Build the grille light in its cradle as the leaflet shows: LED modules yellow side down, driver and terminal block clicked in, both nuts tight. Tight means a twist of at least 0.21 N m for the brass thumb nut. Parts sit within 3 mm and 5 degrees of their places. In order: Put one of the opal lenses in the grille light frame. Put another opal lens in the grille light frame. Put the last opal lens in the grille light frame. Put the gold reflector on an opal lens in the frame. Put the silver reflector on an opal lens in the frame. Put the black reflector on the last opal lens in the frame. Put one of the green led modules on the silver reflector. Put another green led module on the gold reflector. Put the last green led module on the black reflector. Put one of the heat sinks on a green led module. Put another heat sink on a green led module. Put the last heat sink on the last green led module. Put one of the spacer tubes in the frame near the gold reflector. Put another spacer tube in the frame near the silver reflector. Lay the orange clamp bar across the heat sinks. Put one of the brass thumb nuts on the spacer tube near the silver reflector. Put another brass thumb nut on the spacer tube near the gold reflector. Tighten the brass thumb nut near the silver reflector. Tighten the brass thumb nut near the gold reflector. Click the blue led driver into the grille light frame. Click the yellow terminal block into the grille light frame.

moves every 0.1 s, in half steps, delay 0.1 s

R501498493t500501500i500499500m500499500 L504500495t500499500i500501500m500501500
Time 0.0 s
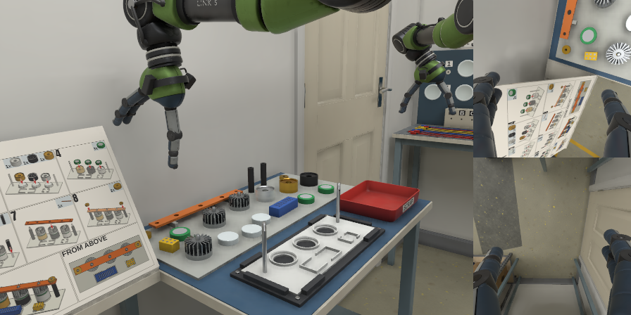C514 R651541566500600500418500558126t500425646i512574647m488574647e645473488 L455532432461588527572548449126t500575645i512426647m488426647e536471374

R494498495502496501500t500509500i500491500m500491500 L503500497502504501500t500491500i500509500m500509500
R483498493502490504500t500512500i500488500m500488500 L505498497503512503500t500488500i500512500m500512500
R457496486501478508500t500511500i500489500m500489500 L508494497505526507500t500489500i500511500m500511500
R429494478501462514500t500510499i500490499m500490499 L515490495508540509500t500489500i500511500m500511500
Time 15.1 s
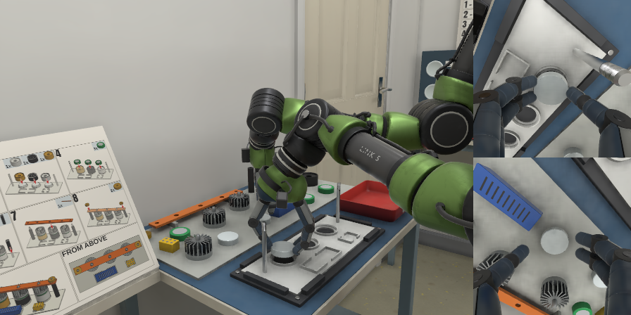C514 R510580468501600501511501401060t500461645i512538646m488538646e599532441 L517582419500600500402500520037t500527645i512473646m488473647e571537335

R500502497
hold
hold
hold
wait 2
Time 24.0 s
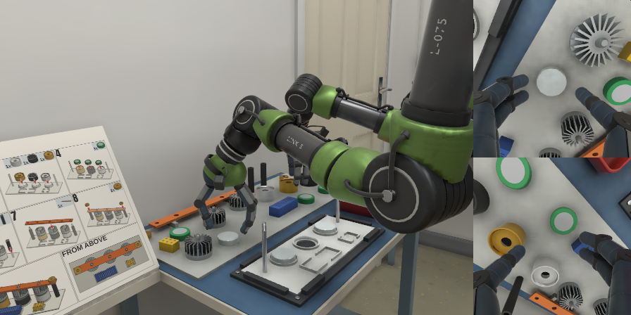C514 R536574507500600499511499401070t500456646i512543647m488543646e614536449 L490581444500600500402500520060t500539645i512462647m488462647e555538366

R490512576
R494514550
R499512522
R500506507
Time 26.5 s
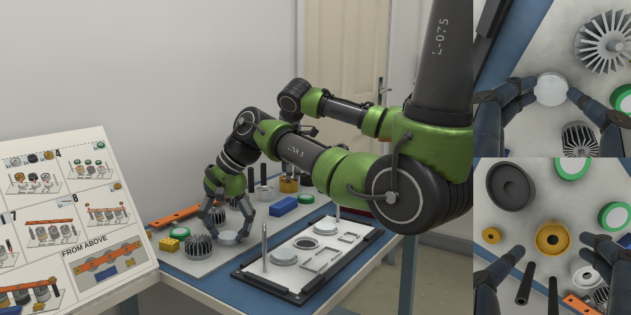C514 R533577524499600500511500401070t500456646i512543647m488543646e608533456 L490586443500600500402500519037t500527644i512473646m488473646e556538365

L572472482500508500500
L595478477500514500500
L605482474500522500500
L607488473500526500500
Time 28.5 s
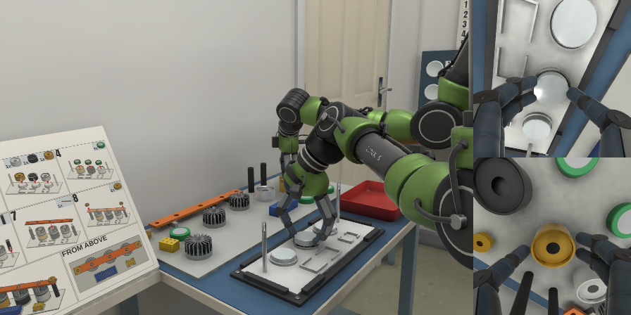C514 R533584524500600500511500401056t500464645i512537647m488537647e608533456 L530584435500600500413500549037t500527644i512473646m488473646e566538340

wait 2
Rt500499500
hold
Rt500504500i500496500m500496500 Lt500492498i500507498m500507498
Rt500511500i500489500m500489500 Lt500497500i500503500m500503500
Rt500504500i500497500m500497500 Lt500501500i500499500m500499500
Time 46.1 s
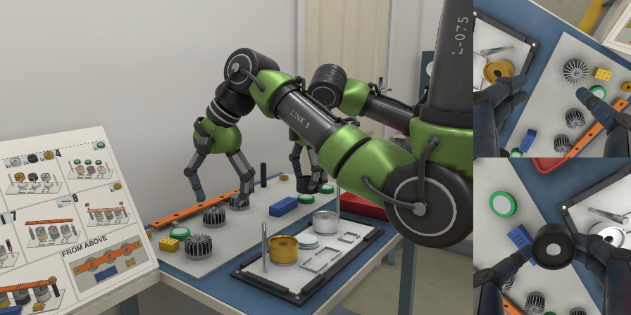C514 R537568471500600501542501409046t500469645i512532647m488532646e627539439 L486559424501600500405501532062t500540645i512461646m488461646e558539359

R475500372 L465508480
R475510372 L485506490
R477528383
R480548400 L500502497500498500500
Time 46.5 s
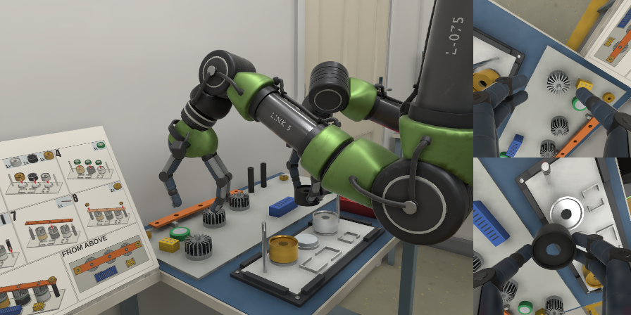C514 R533567449500600501542501409046t500469645i512532647m488532646e623538437 L477559420500600500405500530062t500540645i512461646m488461646e556539361

R487556429
R493550458
R497536480
R499520492499500502500
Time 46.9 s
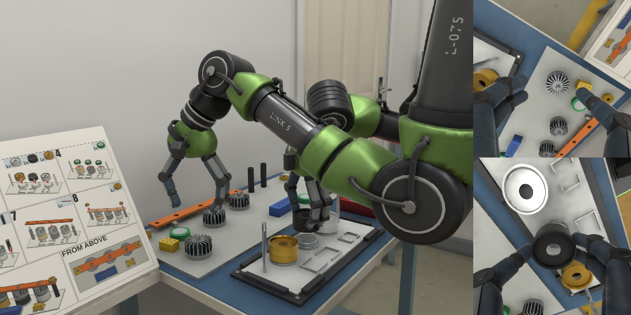C514 R530575435501600501542500409046t500469645i512532647m488532646e621538435 L477559420500600500404500529062t500540645i512461646m488461646e555539361

R501508496
hold
L501502496
hold
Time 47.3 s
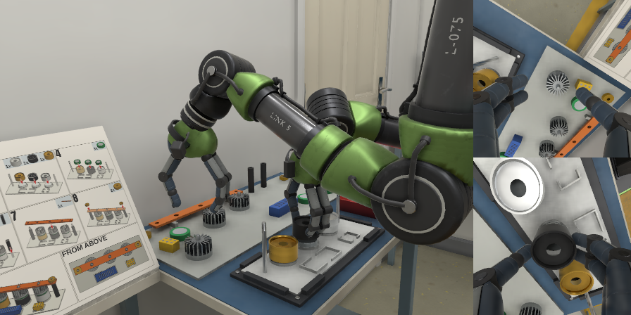C514 R530578434500600500541500409046t500469645i512532647m488532646e621538435 L477559420500600500404500529062t500540645i512461646m488461646e555539361

R500502497
R501506498
R501510498
R501514498
R500516497
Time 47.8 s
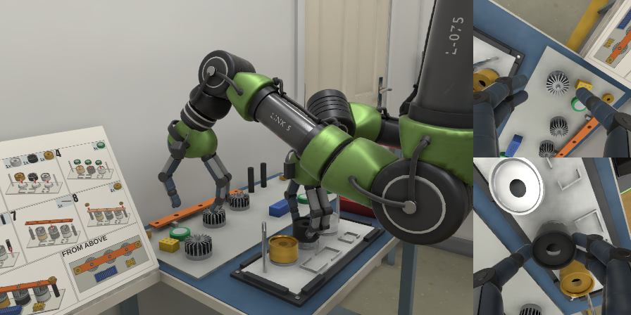C514 R530579435500600500541500409046t500469645i512532647m488532646e622538435 L477559420500600500404500529062t500540645i512461646m488461646e556539361

R501516496
R501514496
hold
hold
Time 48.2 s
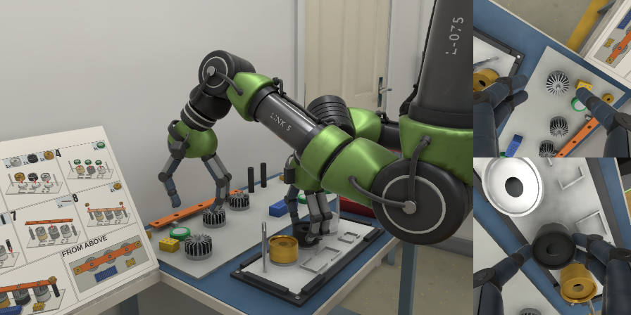C514 R530581435500600500541500409046t500469645i512532647m488532646e622538435 L477559420500600500404500529062t500540645i512461646m488461646e556539361

hold
Rt500511498i500490498m500491498
Rt500504500i500496500m500497500
Rt500499500i500501500m500501500
Rt500498500i500502500m500502500
Rt500497500i500503500m500503500
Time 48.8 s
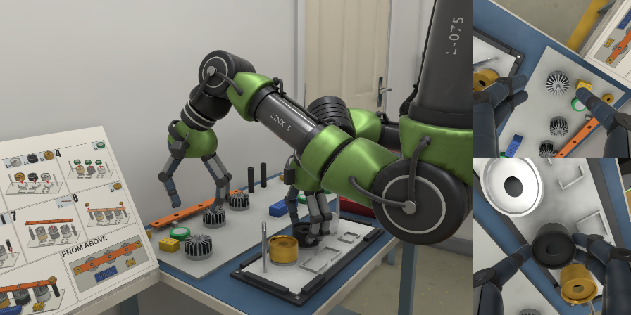C514 R530581435500600500541500409049t500467645i512534647m488533647e622538435 L477559420500600500404500529062t500540645i512461646m488461646e556539361

Rt500496500i500504500m500504500
Rt500494500i500505500m500506500
hold
hold
hold
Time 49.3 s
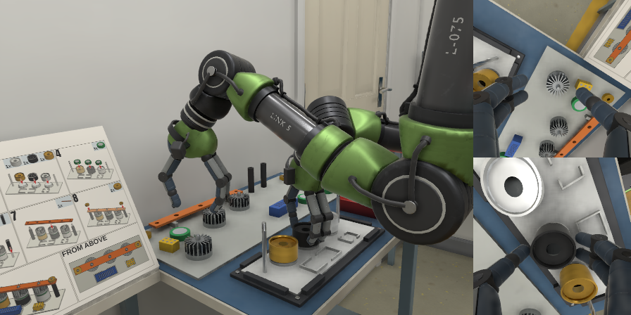C514 R530581435500600500541500409060t500461645i512539647m488538647e622538435 L477559420500600500404500529062t500540645i512461646m488461646e556539361

R501498498 L500502500
R501488498 L497508508
R502476501 L491514520
R505460521 L482526539
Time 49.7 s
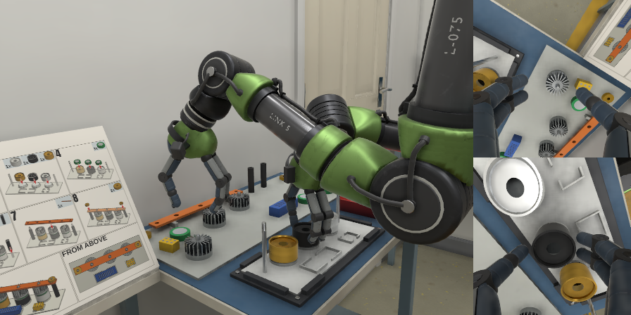C514 R530580435500600500542500409062t500460645i512539647m488539647e622538435 L477560421500600500404500529062t500540645i512461646m488461646e555539361

R510450544 L472536556500502500500
R515456572 L469542568
R517472593 L467544575
R521486605 L468544573
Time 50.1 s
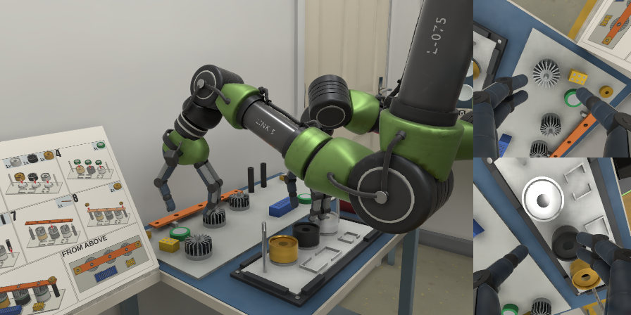C514 R532572444500600500542500409062t500460645i512539647m488539647e623538436 L472566432500600500405500530062t500540645i512461646m488461646e550538366

R521494608 L466546572
R524498608 L469550568
R524502608 L470552562
R521504608 L479546547
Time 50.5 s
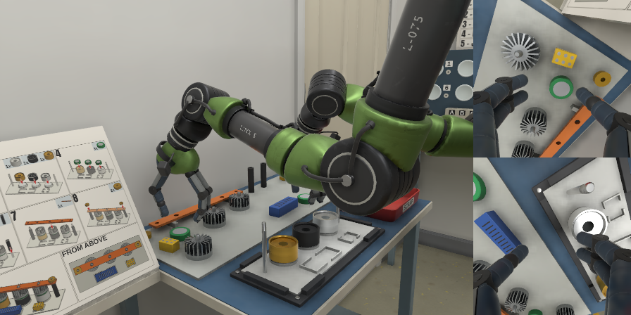C514 R535571464500600499542499409062t500460645i512539647m488539647e626539439 L466575445500600499405500530062t500540645i512461646m488461646e543535375

R521506608 L486536530
R521510608 L494522513
R522516607
R521528601
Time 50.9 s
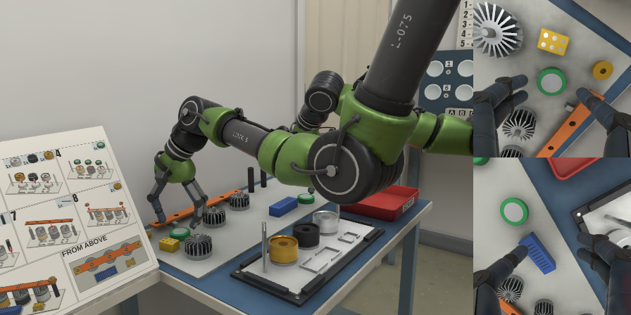C514 R539572484500600499542499409062t500460645i512539647m488539647e627539440 L463580451500600500405500530062t500540645i512461646m488461646e540533379

R520538590
R514540564
R507536535
R504524512
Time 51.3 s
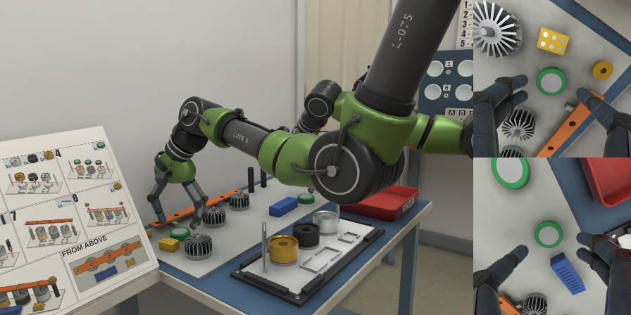C514 R542578499500600499542499409062t500460645i512539647m488539647e626539442 L463580451500600500405500530062t500540645i512461646m488461646e540533379

hold
hold
hold
R499512494t500504500i500496500m500496500
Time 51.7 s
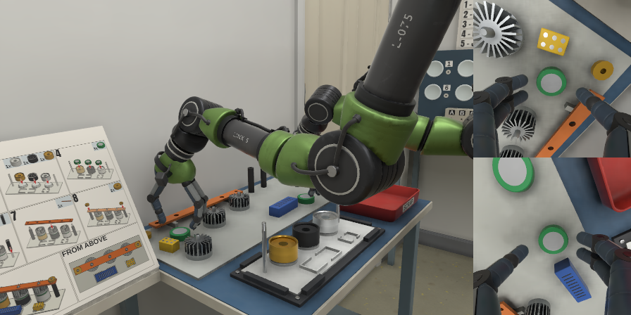C514 R542580500500600500541500409062t500460645i512539647m488539647e626539442 L463580450500600500405500530062t500540645i512461646m488461646e540533379

R499522494t500503500i500498500m500498500
R499528494t500508499i500494499m500494499
R499528494t500502500i500498500m500499500
R500522497t500507499i500494499m500494499
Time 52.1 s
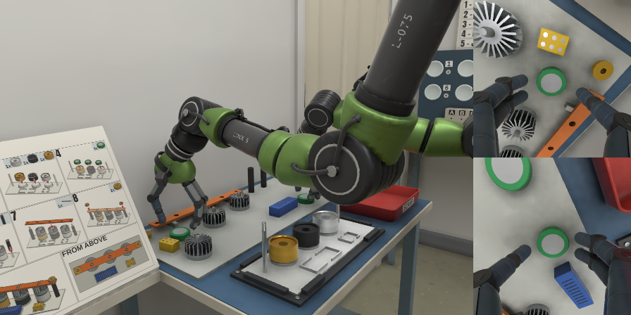C514 R542584500500600500541500409053t500465645i512536646m488536646e627539442 L463580451500600500405500530062t500540645i512461646m488461646e540533379

R500514497t500498501i500500501m500500501
Ri500501500
hold
R501502496i500501500
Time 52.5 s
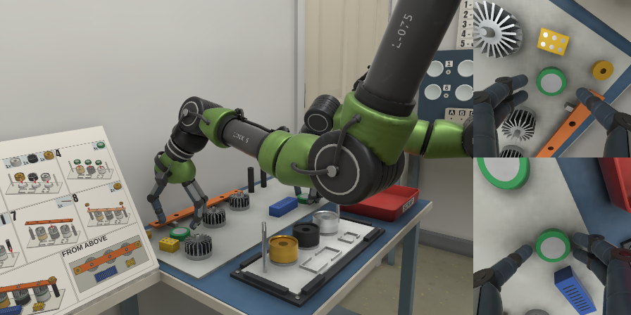C514 R541586500500600500541500409053t500465646i512535647m488535647e627539442 L463580451500600500405500530062t500540645i512461646m488461646e540533379

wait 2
Rt500504500i500496500m500495500
Rt500512500i500488500m500488500
Rt500509500i500492500m500492500
Rt500505499i500496499m500496499
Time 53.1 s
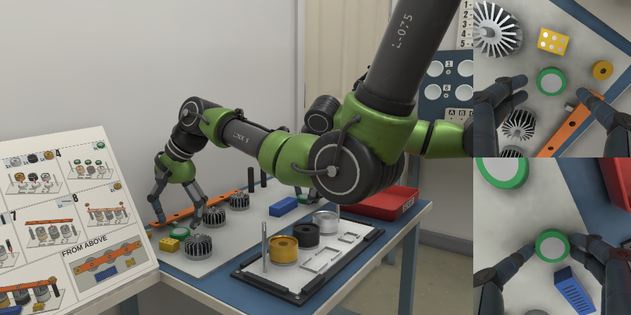C514 R541586500500600500542500409041t500471646i512529647m488529647e627539442 L463580451500600500405500530062t500540645i512461646m488461646e540533379

Rt500508497i500493498m500493498
Rt500513496i500489497m500489497
R501498498t500513496
R500488497
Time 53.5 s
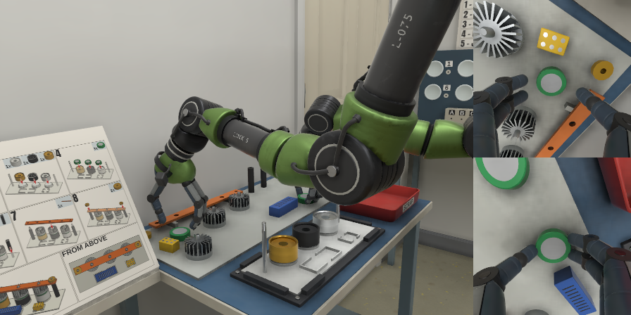C514 R541586500500600500541500409037t500473645i512527646m488527647e627539442 L463580451500600500405500530062t500540645i512461646m488461646e540533379

R500472493
R501446478i500489498
R503426458
R504416432
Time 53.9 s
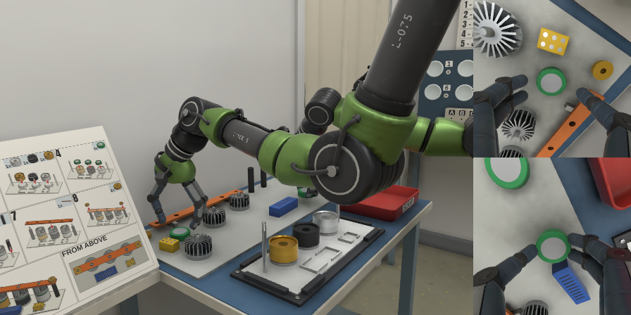C514 R541580498500600500541500409036t500473645i512527646m488527647e627539442 L463580451500600500405500530062t500540645i512461646m488461646e540533379

R503418409
R503428392
R503436382
R504448377
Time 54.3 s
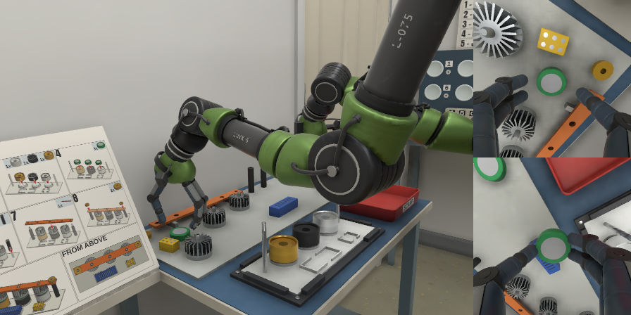C514 R542566482499600501542501409036t500473645i512527647m488527647e629539440 L463580450500600500405500530062t500540645i512461646m488461646e540533379

R504458373
R503484372
R503512375
R503550402
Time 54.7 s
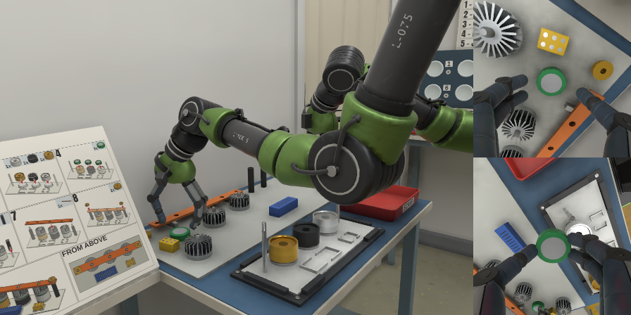C514 R543560461499600501541501409036t500473645i512527647m488527647e631539438 L463580451500600500405500530062t500540645i512461646m488461646e540533379

R503576431
R502574462
R501556481
R500532493
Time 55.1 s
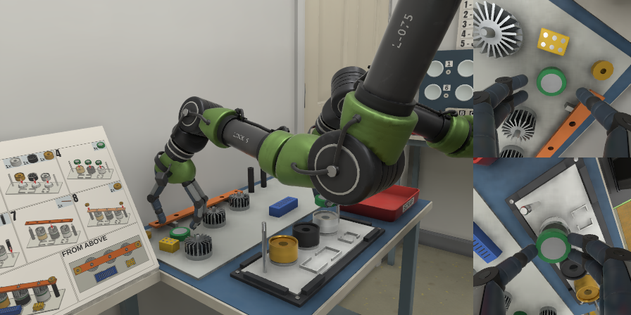C514 R543571450500600501541500409036t500474645i512527647m488527647e634539438 L463580451500600500405500530062t500540645i512461646m488461646e540533379

hold
R501504496
hold
hold
R501506496 L501512496t500496500i500504500m500504500
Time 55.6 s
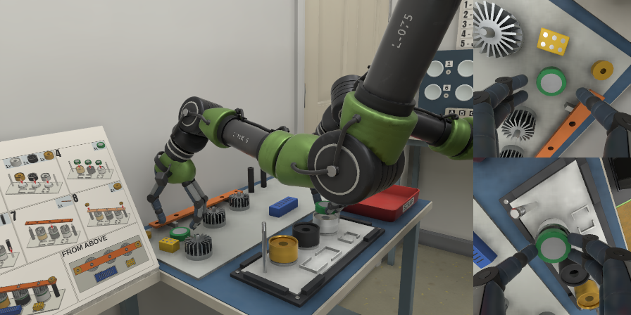C514 R543573450500600500541500409036t500474645i512527647m488527647e636539438 L463580451500600500405500530062t500540645i512461646m488461646e540533379

R500510497 L501524496i500503500m500503500
R500512497 L501530496i500503500m500503500
R500512497 L500526497t500495500i500504500m500504500
R501512496 L501520496t500490499i500508499m500508499
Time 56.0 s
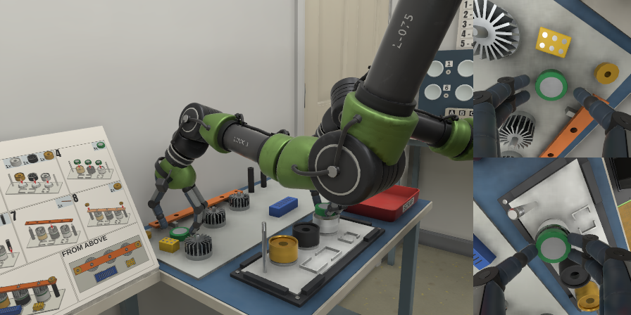C514 R543575450500600500542500409036t500474645i512527647m488527647e636539438 L463584450500600500405500530056t500536645i512464646m488464647e540533379

R501510496 L501514496t500497500i500503500m500503500
R501508496 Lt500503500i500499500m500499500
L501504498t500506501
hold
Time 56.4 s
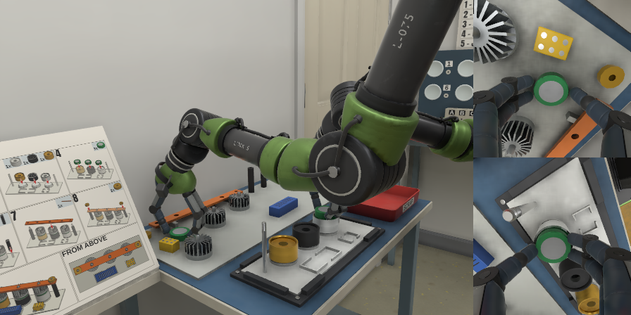C514 R543576450500600500541500409036t500474645i512527647m488527647e636539438 L463586450500600500405500530049t500533645i512467646m488467646e540533379

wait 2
Rt500508498i500491498m500492498 Lt500496500i500504500m500504500
Rt500503499i500497499m500497499 Lt500488500i500511500m500511500
Rt500499500i500501500m500501500 Lt500496499i500502500m500503500
Rt500498500i500502500m500502500 Lt500498500i500502500m500502500
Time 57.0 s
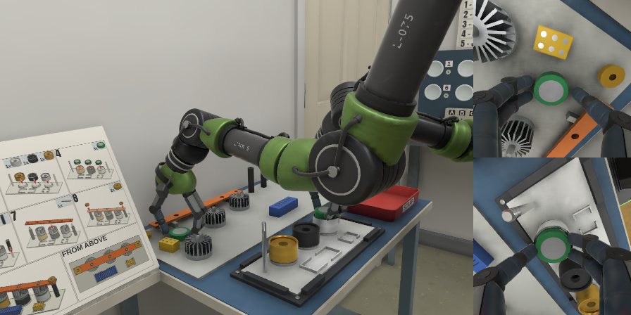C514 R543576450500600500541500409037t500473645i512527647m488527647e636539438 L463586450500600500405500530046t500532646i512469646m488469646e540533379

Rt500497500i500503500m500504500 Lt500498500i500501500m500501500
Rt500496500i500504500m500504500 Lt500492499i500506499m500506499
Rt500490500i500509500m500509500 Lt500487497i500509498m500509498
Rm500508500 Lt500486496i500510498m500511498
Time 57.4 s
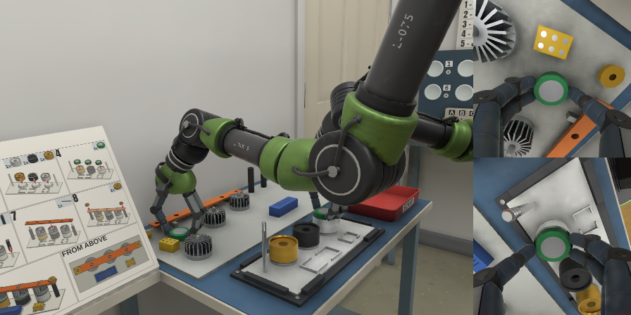C514 R543576450500600500541500409044t500470645i512530647m488530647e636539438 L463586451500600500405500530039t500528645i512472646m488472646e540533379

Rt500494501 Li500510498
Li500511498
R501498496 L501498496
R501488496 L501488496m500511497
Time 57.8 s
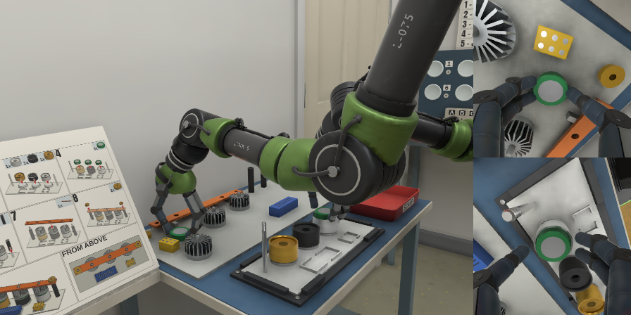C514 R543576450500600500541500409059t500461645i512538647m488538647e636539438 L463586450500600500405500530037t500526645i512473646m488473647e540533379

R500472497 L505474493
R502444504 L522454483500502500500
R504422515 L544438472500504500500
R511416540t500499500 L570440457500506500500
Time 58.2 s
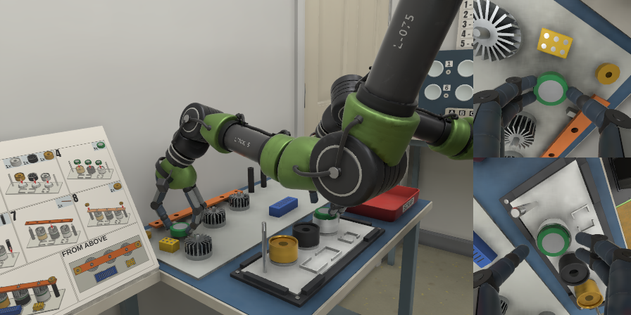C514 R543572450500600500542500409060t500461646i512538647m488538647e635539438 L464582450500600500405500530036t500526645i512473647m488473647e541534378

R518426564 L588452445500510500500
R524454588 L600468439500512497500
R526482602 L604480436500512497500
R528508608 L607488436500512497500
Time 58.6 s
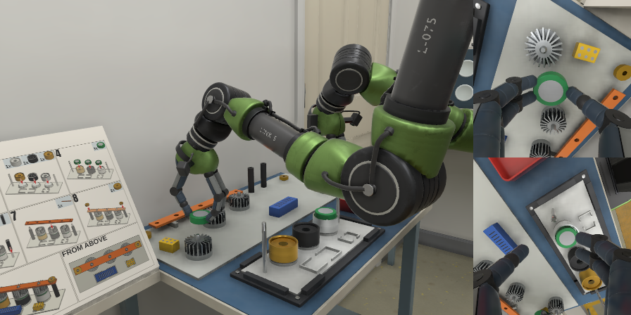C514 R546558460500600500542500409060t500461646i512538647m488538647e633539438 L478573441499600500406499535036t500526645i512473647m488473646e551537369

R527522610 L606494433500512500500
R527534607 L608496434500512500500
R526540605 L606500433498512499500
R526546605 L602504435500512497500
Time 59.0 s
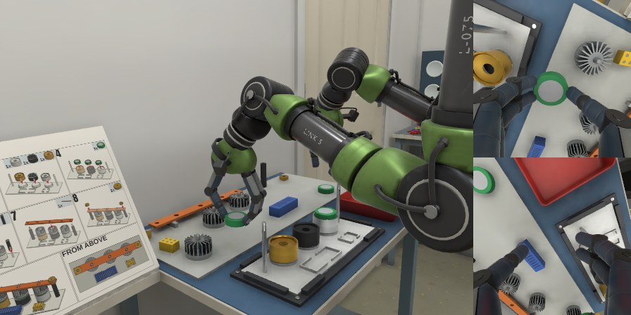C514 R550561480500600499542499409061t500460646i512538647m488538647e635539438 L497571431499600500409499542036t500526645i512473647m488473646e564539353

R526548605 L593510441500512497500
R526550605 L571514455
R526550602 L545516471500506500500
R524552598 L523514485
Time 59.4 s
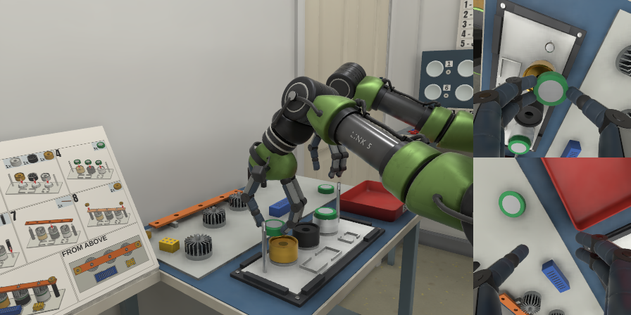C514 R555569499500600499542499409061t500460646i512538647m488538647e634539439 L514572421500600500412500548036t500526645i512473647m488473646e572537337

R522552589
R517546566 L502504497500500497500
R512536543
hold
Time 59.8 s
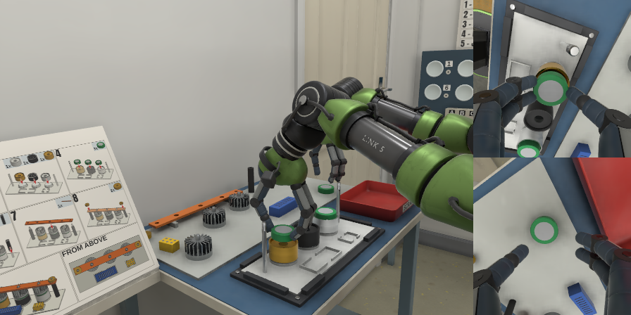C514 R559577516500600499542499409061t500460646i512538647m488538647e631539442 L517573419500600500413500549036t500526645i512473647m488473646e574536334

R502510504
hold
hold
hold
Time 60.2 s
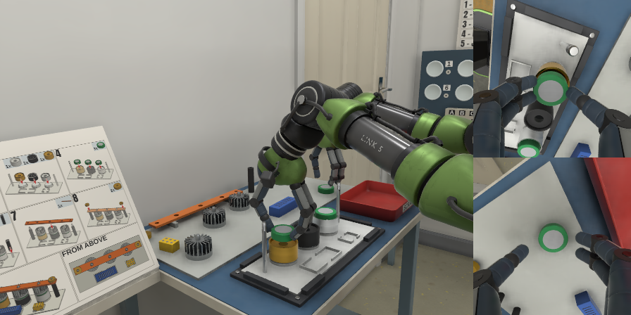C514 R559580518500600500542500409061t500460646i512538647m488538647e630539442 L517573419501600500413501549036t500526645i512473647m488473646e574536334

R502514497t500504500i500497500m500497500 L501508498
R502526497500498500500 L503512500
R502530497t500503500 L503516500
R501526498t500504499i500497499m500497499 L501514498
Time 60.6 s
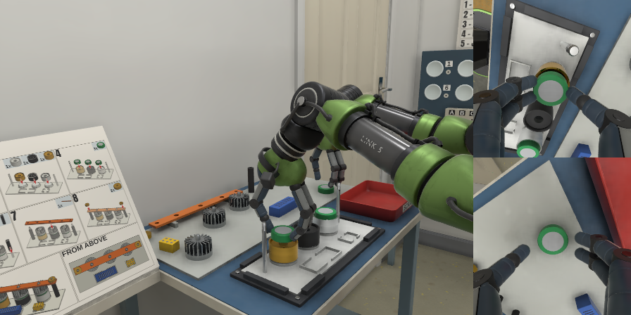C514 R559582518500600500542500409057t500463646i512536647m488536647e631539442 L517574420501600500413501549036t500526645i512473647m488473646e573536334

R501520498t500501500i500499500m500499500 L500514497
R500514497 L500512497502500501500
Rt500499500
hold
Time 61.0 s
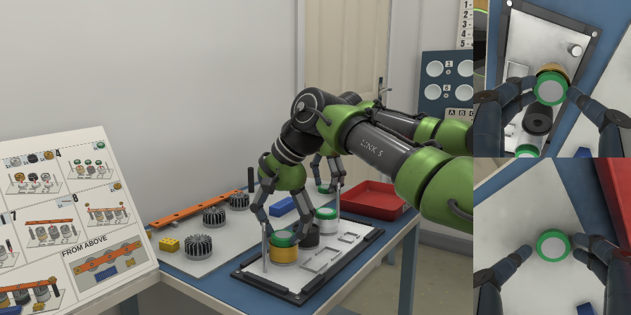C514 R559586518500600500542500409053t500465646i512535646m488535646e631539442 L517576420501600500413501549036t500526645i512473647m488473646e574536334

hold
Rt500504500i500496500m500496500 Lt500491498i500508498m500508498
Rt500512500i500488500m500488500 Lt500497499i500503499m500503499
Rt500503500i500497500m500497500 Lt500501500i500499500m500499500
Rt500502500i500498500m500498500 Lt500502500i500498500m500498500
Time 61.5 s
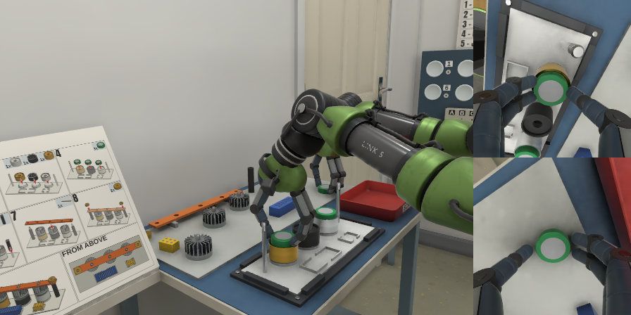C514 R559586518500600500542500409046t500468646i512531647m488531647e631539442 L517576420500600500413500549037t500527645i512473647m488473647e574536334

Rt500502500i500499500m500499500 Lt500503500i500497500m500497500
Rt500508498i500494499m500494499 Lt500504500i500496500m500496500
Rt500513497i500490498m500490498 Lt500512500i500488500m500488500
Rt500513496i500489497m500489497 Lt500514500i500487500m500487500
